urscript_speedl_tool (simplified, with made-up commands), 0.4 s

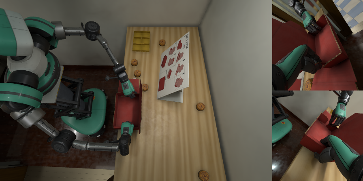R -99 958 134, 0 100 7, 1 -7 100, 8, tips 15 38 123, 20 61 125, 3 61 125, -12 61 121, -28 61 110. L -71 929 368, 26 97 -1, -21 7 97, 2, tips 14 -32 124, 20 -47 124, 3 -51 125, -12 -55 121, -28 -47 108. Base. Camera 1758, -3 92 40, 100 3 0

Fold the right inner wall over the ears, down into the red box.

right: speedl(in_tool([0.001, 0.000, 0.000, 0.00, 0.00, 0.00]), a=5)
right: rq_move(186)
right: set_thumb([-0.001, -0.026, 0.003])
right: set_index([0.000, 0.018, 0.001])
right: set_middle([0.002, 0.018, 0.001])
right: set_ring([0.000, 0.017, 0.001])
right: set_little([0.001, 0.021, 0.000])
left: speedl(in_tool([0.001, -0.001, 0.000, 0.00, 0.00, 0.00]), a=5)
left: rq_move(183)
left: set_thumb([0.001, 0.030, 0.001])
left: set_index([0.001, -0.046, 0.004])
left: set_middle([0.002, -0.038, 0.000])
left: set_ring([0.000, -0.026, 0.000])
left: set_little([0.006, -0.060, 0.002])
set_base([0.000, 0.000, 0.000])
